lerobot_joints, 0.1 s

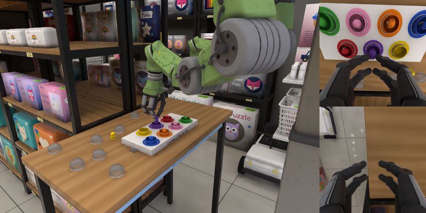R joints 28 -8 80 22 141 116 23, 482 -416 80, 0 0 -100, 0 100 0, 27, tips 18 -22 147, 18 21 147, -18 22 147, -18 -22 147. L joints -30 -25 76 51 38 -120 -20, 447 3 77, 11 0 -99, -1 100 0, 13, tips 18 14 147, 18 -15 146, -18 -9 144, -18 8 144. Torso joints 760. Base. Camera -101 649 403, 59 -74 -33, -79 -62 -2
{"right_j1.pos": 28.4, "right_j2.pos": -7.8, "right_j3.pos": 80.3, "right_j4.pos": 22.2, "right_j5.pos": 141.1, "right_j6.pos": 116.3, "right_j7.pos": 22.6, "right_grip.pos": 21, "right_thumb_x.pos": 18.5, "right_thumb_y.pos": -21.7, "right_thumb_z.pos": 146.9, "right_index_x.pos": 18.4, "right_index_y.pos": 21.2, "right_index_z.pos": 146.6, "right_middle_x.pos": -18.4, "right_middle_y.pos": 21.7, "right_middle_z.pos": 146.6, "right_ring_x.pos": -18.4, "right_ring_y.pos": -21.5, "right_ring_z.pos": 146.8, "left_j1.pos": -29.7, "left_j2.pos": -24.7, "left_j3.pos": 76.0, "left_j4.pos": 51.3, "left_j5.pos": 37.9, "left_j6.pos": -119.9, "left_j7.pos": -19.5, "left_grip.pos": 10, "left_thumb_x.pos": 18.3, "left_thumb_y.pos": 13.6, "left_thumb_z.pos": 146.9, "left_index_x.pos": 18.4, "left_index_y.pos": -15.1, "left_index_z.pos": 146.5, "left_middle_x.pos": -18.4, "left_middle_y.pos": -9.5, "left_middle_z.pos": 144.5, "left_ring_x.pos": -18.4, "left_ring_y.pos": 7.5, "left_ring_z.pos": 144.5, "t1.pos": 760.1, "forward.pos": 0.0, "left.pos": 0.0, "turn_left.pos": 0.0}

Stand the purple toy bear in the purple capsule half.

{"right_j1.pos": 28.4, "right_j2.pos": -7.8, "right_j3.pos": 80.3, "right_j4.pos": 22.2, "right_j5.pos": 141.1, "right_j6.pos": 116.3, "right_j7.pos": 22.6, "right_grip.pos": 22, "right_thumb_x.pos": 18.5, "right_thumb_y.pos": -21.8, "right_thumb_z.pos": 147.0, "right_index_x.pos": 18.4, "right_index_y.pos": 21.6, "right_index_z.pos": 146.9, "right_middle_x.pos": -18.4, "right_middle_y.pos": 21.1, "right_middle_z.pos": 147.0, "right_ring_x.pos": -18.4, "right_ring_y.pos": -21.8, "right_ring_z.pos": 146.9, "left_j1.pos": -29.6, "left_j2.pos": -24.3, "left_j3.pos": 74.5, "left_j4.pos": 51.4, "left_j5.pos": 37.0, "left_j6.pos": -118.2, "left_j7.pos": -20.6, "left_grip.pos": 0, "left_thumb_x.pos": 18.3, "left_thumb_y.pos": 8.8, "left_thumb_z.pos": 145.2, "left_index_x.pos": 18.4, "left_index_y.pos": -7.4, "left_index_z.pos": 143.7, "left_middle_x.pos": -18.4, "left_middle_y.pos": -9.2, "left_middle_z.pos": 144.3, "left_ring_x.pos": -18.4, "left_ring_y.pos": 7.8, "left_ring_z.pos": 144.6, "t1.pos": 760.0, "forward.pos": 0.2, "left.pos": 0.0, "turn_left.pos": 0.0}
